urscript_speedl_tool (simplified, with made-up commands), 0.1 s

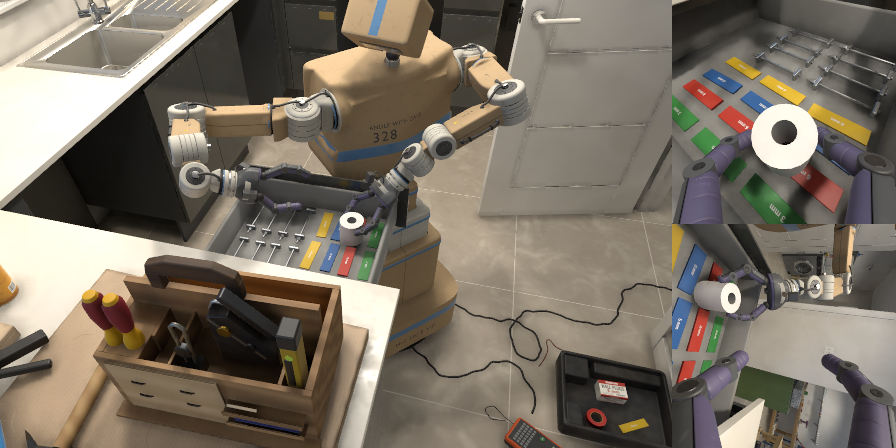R -117 729 862, 94 31 17, 30 -95 9, 77, tips 0 -46 146, 0 48 147. L 7 906 933, -72 62 -31, -39 0 92, 58, tips 0 38 146, 0 -36 147. Camera 1738, -3 70 72, 100 4 0

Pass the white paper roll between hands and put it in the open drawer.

right: speedl(in_tool([0.058, -0.067, -0.064, 0.29, -0.20, 0.15]), a=5)
right: rq_move(129)
right: set_thumb([0.000, 0.000, 0.000])
right: set_index([0.000, -0.037, 0.000])
left: speedl(in_tool([0.061, -0.001, -0.111, -0.04, 0.00, 0.02]), a=5)
left: rq_move(135)
left: set_thumb([0.000, -0.010, -0.001])
left: set_index([0.000, 0.015, 0.000])
